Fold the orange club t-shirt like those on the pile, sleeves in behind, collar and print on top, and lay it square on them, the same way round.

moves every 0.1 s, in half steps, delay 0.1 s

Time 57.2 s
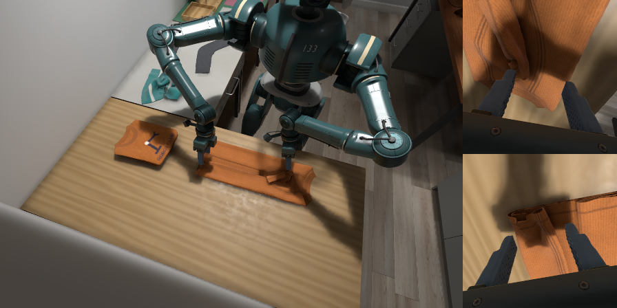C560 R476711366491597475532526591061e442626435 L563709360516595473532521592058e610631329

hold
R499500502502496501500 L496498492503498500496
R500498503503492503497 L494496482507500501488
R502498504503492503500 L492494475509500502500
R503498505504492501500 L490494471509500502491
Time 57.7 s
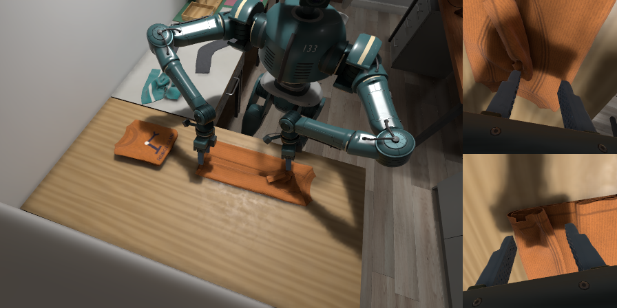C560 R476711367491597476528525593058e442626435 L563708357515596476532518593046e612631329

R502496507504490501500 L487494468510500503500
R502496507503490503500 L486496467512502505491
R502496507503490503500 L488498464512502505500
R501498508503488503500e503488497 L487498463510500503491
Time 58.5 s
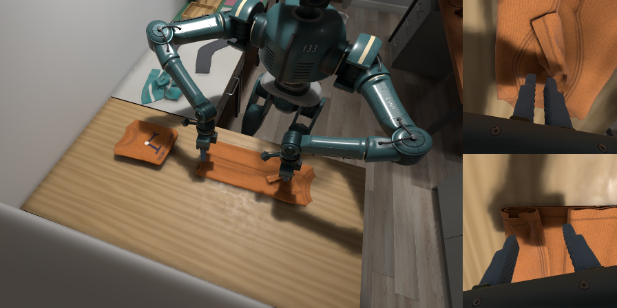C560 R477710370491598480512521597055e443623435 L556707341510599492532505595012e621629330

R502496510505486504500 L478514458509502505500
R502498510505486504500 L480514462506502505500
R502498510505486504500 L485516474505500507500
R502496510505484504496 L490518484503500505500
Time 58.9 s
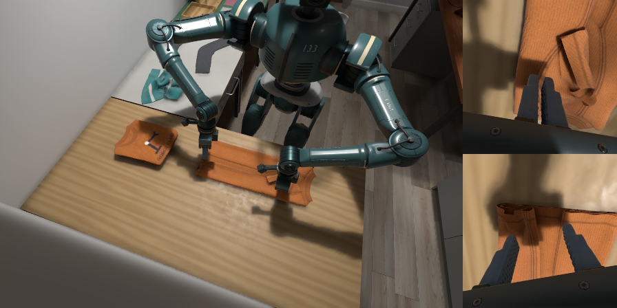C560 R477709372490598482501518598055e443622435 L551710333506600497533500594006e620631330

R502496510505484504500 L493520489502500504500
R502498510505484504495 L495520493500500506500
R502498510503484505500 L497522497
R504498511502482504500 L498520496502500504500
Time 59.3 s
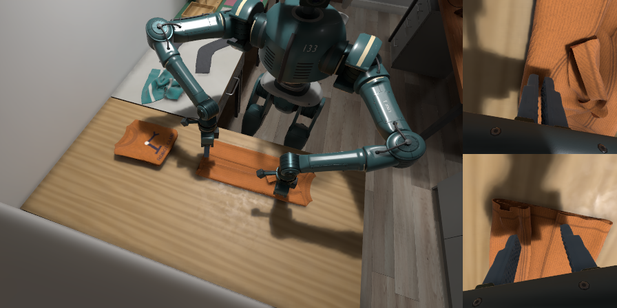C560 R478708374490598484489514598050e443621435 L550714331502600499533500595006e620634330

R504498511503482503500 L497518497e496500499
R502498510505482504500 L500516500500500503500e500502500
R502498510503482505500 L499510504
R502498510503482505496 L501506508
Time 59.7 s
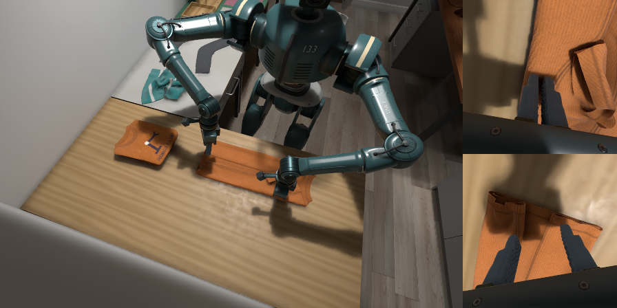C560 R478708376489598485476512596050e443620436 L549718331500600500533500594006e620635330

R504498511503482505500 L501504514
R504500511503482505496 L501504517
R504500511502480504500 L501504517
R502500510503480503500 L503502518
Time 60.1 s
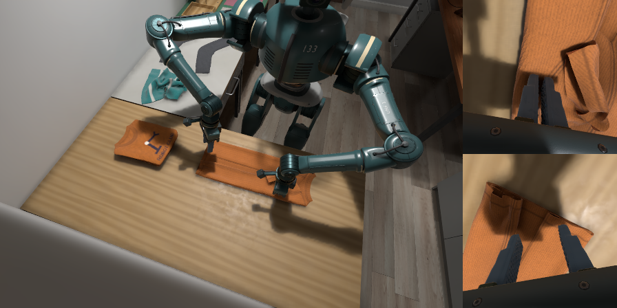C560 R479708378487598486462508592045e443619436 L550719334500600500533500594006e620636330

R502500510503482503500 L502500520
R502500510502482504500 L503500521
R502500510500480506497 L503502524
R502500510502480504500 L504500527
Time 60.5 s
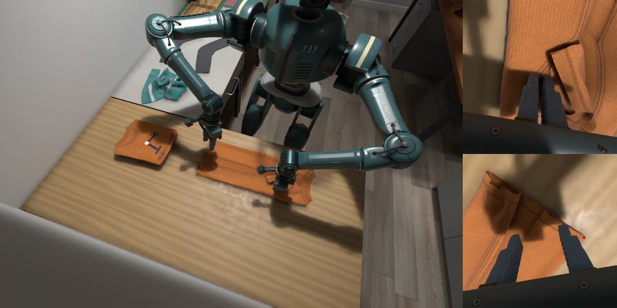C560 R480708380487598485450506586042e443618437 L550719338500600500533500594006e621636330

R504500511502482504500e502490501 L502500528
R502500510502482504500 L503500531
R504500508499482504500 L503500531
R504502508499482504500 L504500532
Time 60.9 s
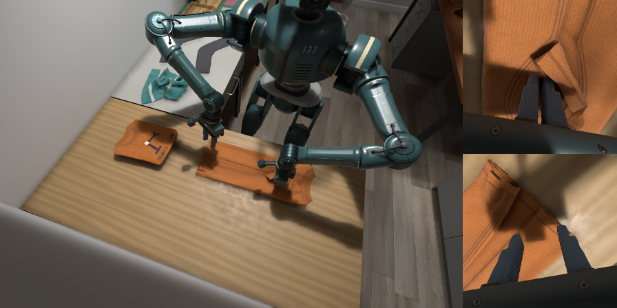C560 R480708382486598484438503578042e443617437 L551719344500600500533500594006e621637330

R502502510500482503497 L504500535
R504502508500482503500e495508509 L504500535e494498500
R504502508500482503500 L504500535e490496499
R502502510499482504500 L503500537500500497500
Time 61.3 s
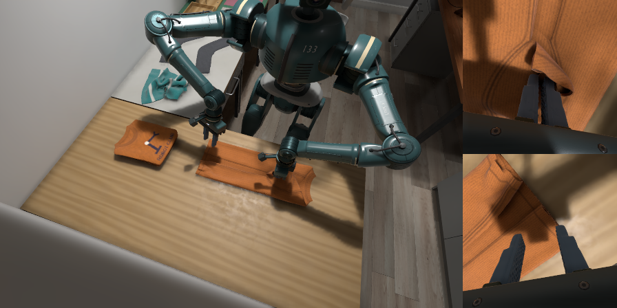C560 R481708384486597482428502569039e442617439 L552719351500600500533500594006e620637330

R502502510499484504500 L505500538498500496500
R502502507497484503500e494514513 L505500538
R502502507499484502500 L504500535498498496500
R502502507499484502497 L503500534
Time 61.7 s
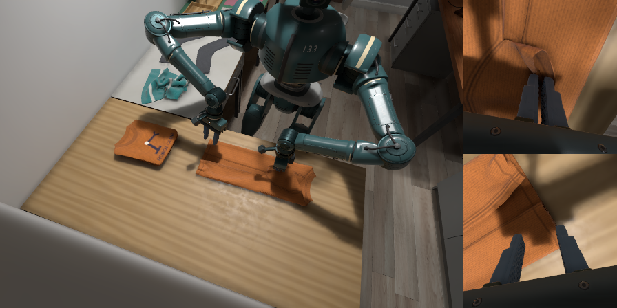C560 R482709386486597479420501560039e441618440 L553719359502600499533500595006e617638330

R502502507499486502500 L500498531500500494500
R502502507497486503500e494512513 L501496527498500493500
R502502507497486503500 L498488524498500493500
R502502507499486502500e493518518 L498480521498500493500
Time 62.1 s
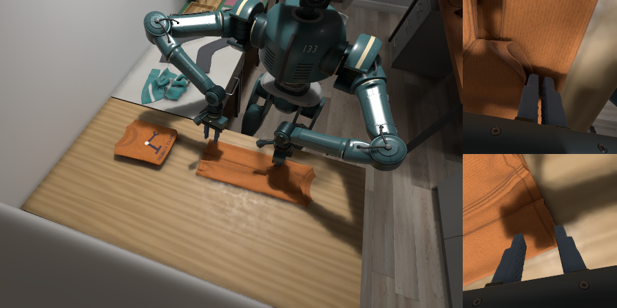C560 R482709388487596477414500551036e440620443 L554719366507600497532500595006e612639330

R502504507499488502500 L494474513498500493500
R500502506499488502500 L491474508
R502502504499488502500 L486472504498498496500
R502502504497488500500 L486470504498494496500
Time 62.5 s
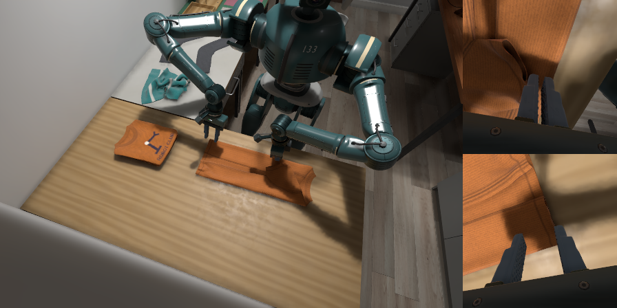C560 R482709389488596475409500542036e439622446 L552713368511599496532500595006e607637330

R502502504497490500500 L487468503500492497500
R500502506499492502500e495508512 L486468501500492497500
R502502504499492502500e496518515 L486472498500492497500
R500504503497492500500e496514515 L486474498500492500500
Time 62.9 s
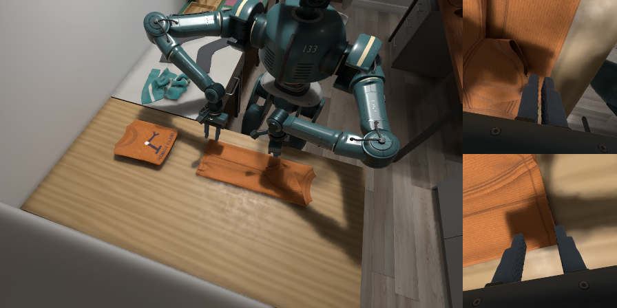C560 R483710390489595472407500536036e438623448 L549707369513599496527500596006e604634330

L493484499500496500500
hold
L502502501
hold
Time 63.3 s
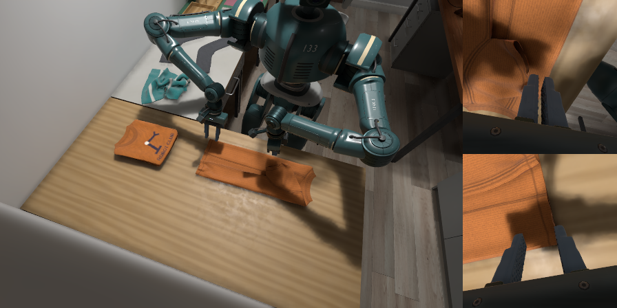C560 R483710390490595471406500533036e438625450 L548704369514599496524500597006e602632330

L498500499500498500503
L491498495502494501500
L482494490500490503500
L476492485500486503500
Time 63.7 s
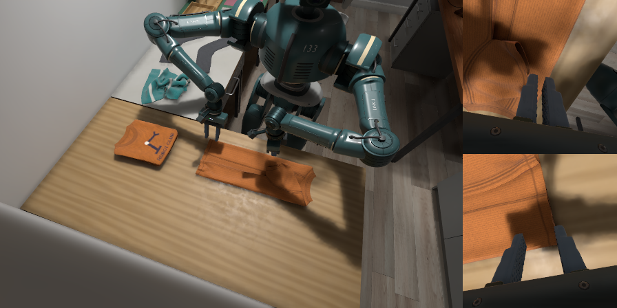C560 R483710390490595471406500533036e438625450 L547704368513599497521500598008e602632330

L472492484500484506504
L469494481500482506500
L469494481500480506500
L464494480500478506500
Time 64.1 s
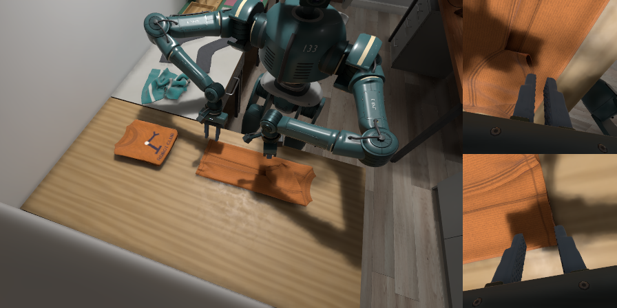C560 R483710390490595471406500533036e438625450 L541702365510599499509500600012e601632330

L461494481499476507505
L459496481499476507500
L457496482499476507500
L456496481499474507500
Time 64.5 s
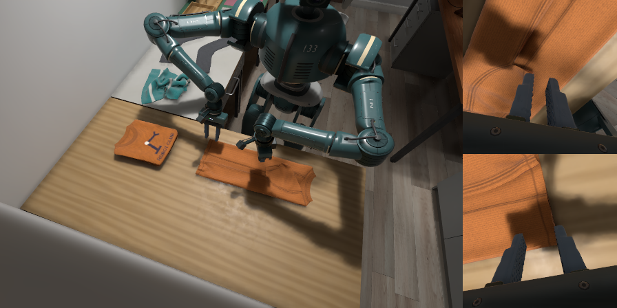C560 R483710390490595471406500533036e438625450 L533701361506600501494500600017e599632330

L453498481496472507505
L452498483496472507500
L450498484498472509500
L449500486497470510500
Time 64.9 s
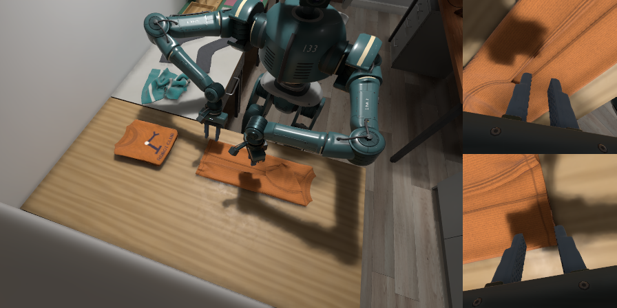C560 R483710390490595471406500533036e438625450 L522700357500600500472500596022e594633331

L449500489495470509504
L448500493495470509500
L448500493495470509500
L447504495494470508500
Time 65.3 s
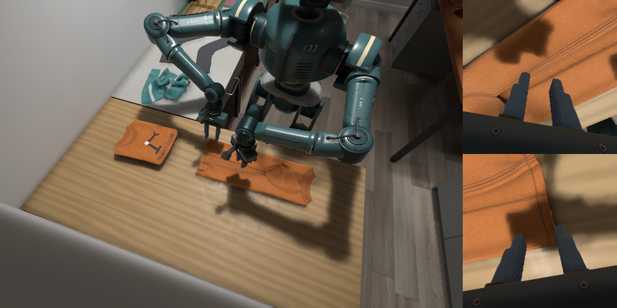C560 R483710390490595471406500533036e438625450 L511700355494600497451500587026e587634333

L447506495494470508504
L447508497494470508500
L449510496494470508500
L449512499494472508500
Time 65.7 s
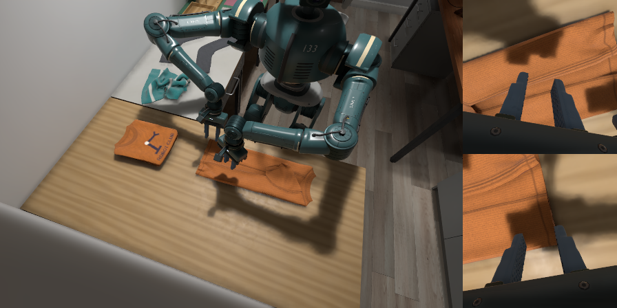C560 R483710390490595471406500533036e438625450 L500701355490599491433500575030e579635337

L450514500492474506503
L452514501492474506500
L453516503492474506500
L453516503493476505500
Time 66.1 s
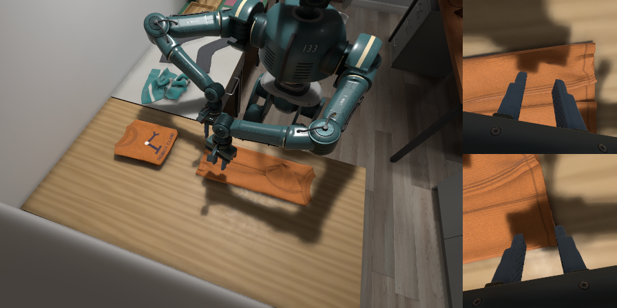C560 R483710390490595471406500533036e438625450 L490704355488598484420500560033e569637342

L458516504492478504500
L461516503492480504500
L462516505492480504503
L465516504495482503500
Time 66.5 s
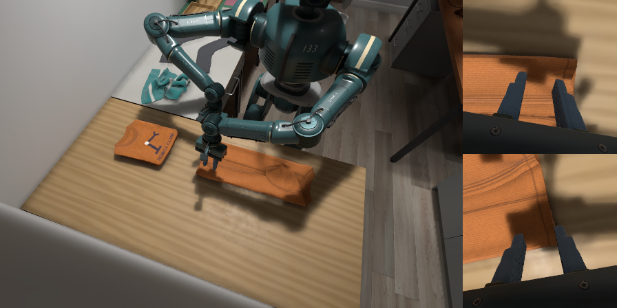C560 R483710390490595471406500533036e438625450 L482707356488597478412500548033e560640350

L468516507495484503500
L471514507495484503500
L475510505495486503500
L485506503
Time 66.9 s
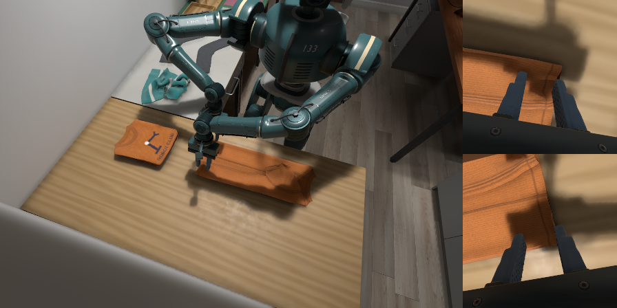C560 R483710390490595471406500533036e438625450 L474711357490595472406500534033e553642358

hold
hold
hold
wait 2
R502506501 L500506500498500499500
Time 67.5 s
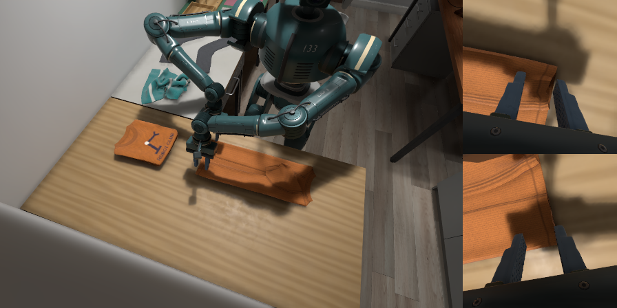C560 R483710390490595471406500533036e438625450 L473711357490595471406500533036e551643360

R503516500 L500514503
R503524500500498500500 L500520506
R504526501 L500522506
R506526500 L500524506
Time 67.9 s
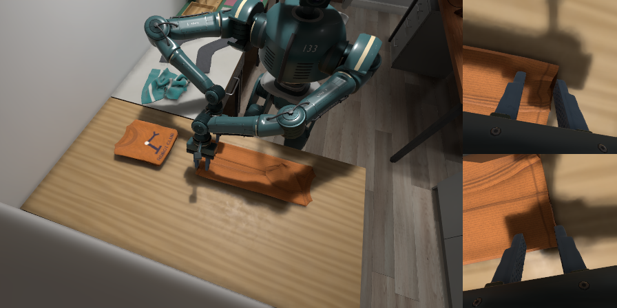C560 R483713390490595471405500532036e438627449 L473714358490595470406500533036e551644361

R506528500 L500524506
R503524500 L500520506
R503520500 L500516506
L500510503
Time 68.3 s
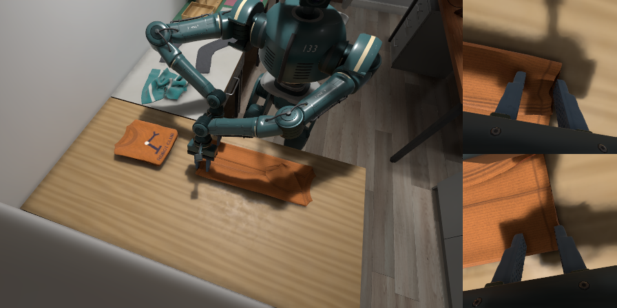C560 R484719390490595471405500532036e438630447 L473719359490595470406500533036e550647363

hold
R500500500
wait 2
R500502500 L501502498
R498504499 L500506497
R498506499 L500508497
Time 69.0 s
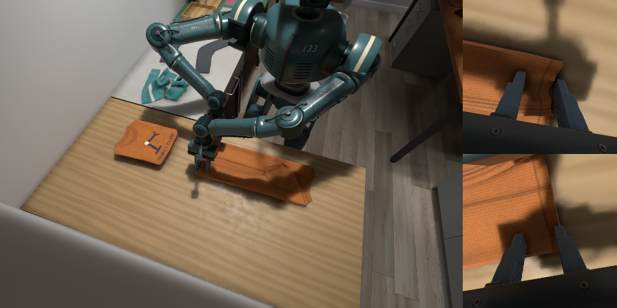C560 R484720390490595471405500532036e439631446 L473720359490595470406500533036e550647363

R500506497 L498508499
R501506498 L498506499
R500506497500500500497 L500506497
R498506499500500500509 L501506498
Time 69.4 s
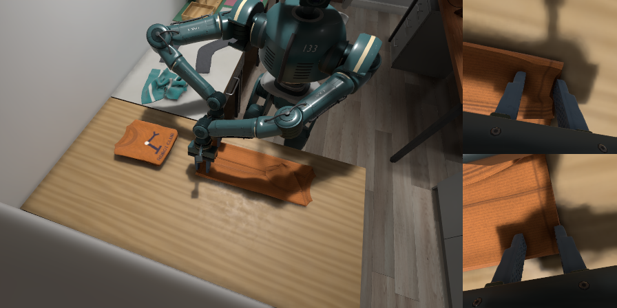C560 R484721390490595471405500532036e439632446 L473721359490595470406500533036e550648364

R498506499500500500490 L501506498
R500506497
R500506497500500500505 L500508497
R498506499
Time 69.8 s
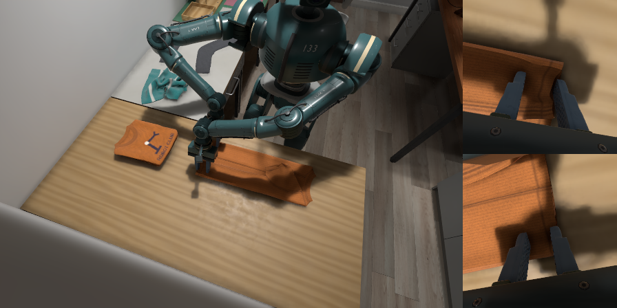C560 R484722389490595471405500532026e439633445 L473721359490595470406500533036e550648364

R498506499
L501506498
R498506499500500500497 L501506498501500498497
R500506500 L501508498
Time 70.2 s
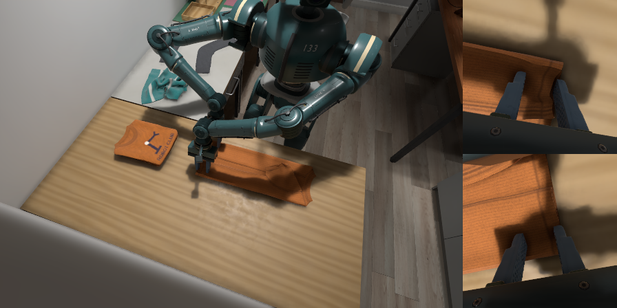C560 R484723389490595471405500532035e439633445 L473721359490595470406500533036e550648364

R503506500500500500497 L503508497500500500497
hold
R504508498501500498497 L505508497500498500496
hold
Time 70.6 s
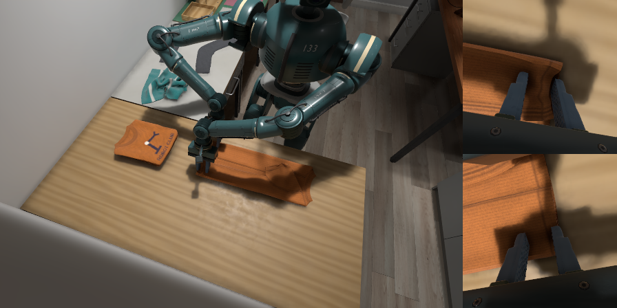C560 R484723389489595470405499532029e439633445 L473721359490595471406500533030e550648364

R503506500501500498496 L505508497500500497496
R504506498 L505508497
R504506498501500498497 L505508497500500500497
R506506500 L505508497
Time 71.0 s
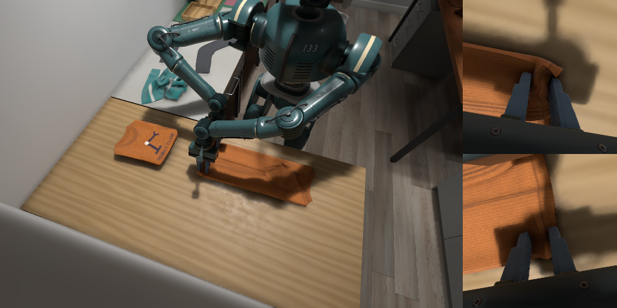C560 R485723389489595471405499532023e439633444 L473721358490595470406500533023e551648363

R506508500500500500496 L505508497501500498496
L505508497
R503506500501500498496 L505508497500500500496
R503506500 L505508497
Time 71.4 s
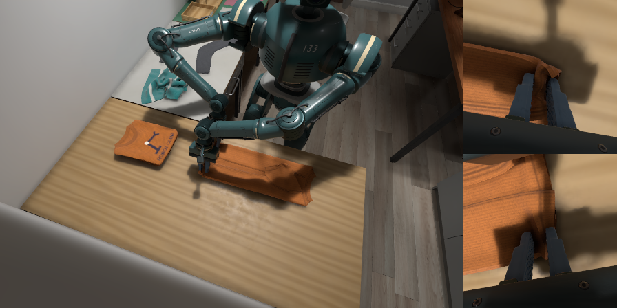C560 R486723388489595470405499532017e440633443 L474721358490595471406500533018e551648362

R504508498501500498497 L505508497500500500496
L505508497
R504506501500502500497 L505508497500500497497
R504506501 L505508497
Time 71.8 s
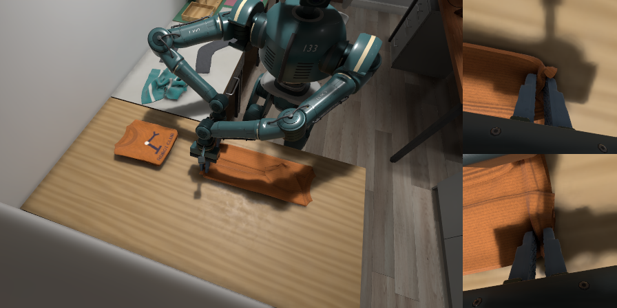C560 R486723388489595471405499532011e440633443 L475721358489595471406500533011e552648361

R506508500501500498497 L505508497501498498497
L507508495
R506508500 L507508495
L507508495
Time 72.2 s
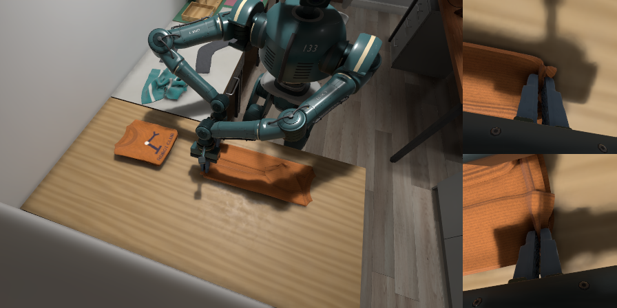C560 R487723388489595471405499533004e440634442 L475721358490595471406500533007e552648361

R506508500
L505508497
hold
R502506501
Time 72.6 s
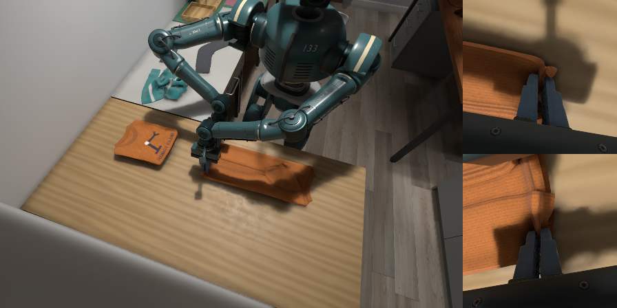C560 R488723388489595471405499533004e440634441 L476721357490595471405500533007e553648360

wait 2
R502502501500500497500 L504502495
R502494501 L507496495
R503486500503500497500 L507488495
R506480500 L505480497
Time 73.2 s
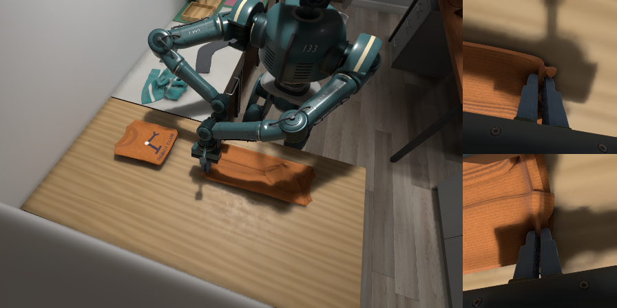C560 R488722388490595471405500533004e440634442 L477721357490595471405500532007e553648359

R506474500 L505476497
R507472498 L506472500
R508470496 L507468498
R511470496 L511468496501500498500
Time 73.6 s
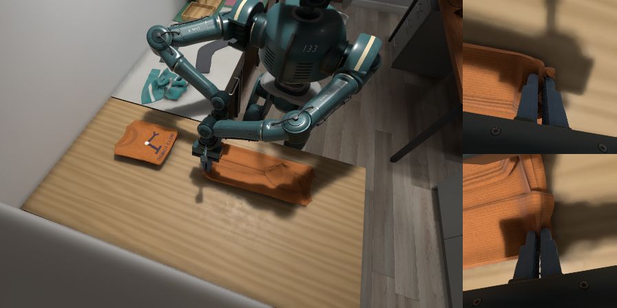C560 R489717387491595472405501533004e440631442 L478716356490595471405501533007e555645356

R511468496 L512468495
R511470496503500500500 L514472496
R514474496 L511474496
R511480496 L510480498
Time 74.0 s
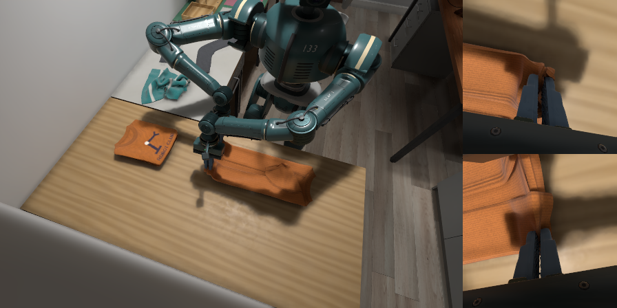C560 R491710387491596472405501533004e440627441 L480710356491595471405501533007e557641353

R507490498 L507488498
R501496498
hold
hold
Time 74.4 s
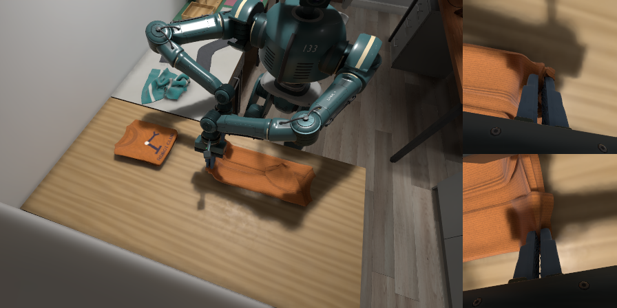C560 R493707386491596473405500533004e441626439 L482707355491595471405501533007e559639351

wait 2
R506488500 L503488500504502501500
R511476496500500503500 L507476498506502502500
R515468494 L514470493
R519470495503500500500 L518472494503500500500
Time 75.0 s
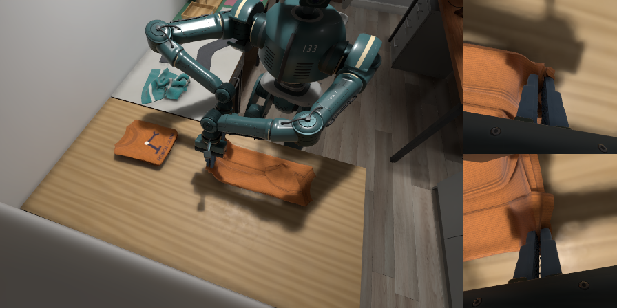C560 R494705386490596473406500533004e441624439 L482704355490596473406500533007e560638350

R522470495504500501500 L522468492503500500500
R525468492504500501500 L525466492504500501500
R528468492504500501500 L528468492
R529466490504500501500e517472470 L529468490504500501500
